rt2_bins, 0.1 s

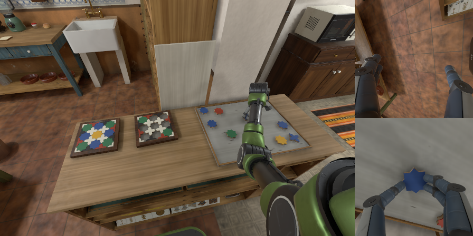R 640 -581 837, -1 1 -100, -49 87 2, 37, tips 0 -27 145, 12 28 147, -12 27 147. L 166 491 650, 13 42 -90, -27 -85 -44, 126, tips 0 75 145, 12 -74 147, -12 -74 146. Base. Head -12 47. Camera 110 -17 1499, 67 -14 -73, -21 -98 0

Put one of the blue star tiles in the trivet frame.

0 128 128 131 128 128 128 210 128 126 129 128 129 128 128 128 128 128 128 128 128 128 128 0 128 128 128 128 128 128 128 128 128 128 128 128 128 128
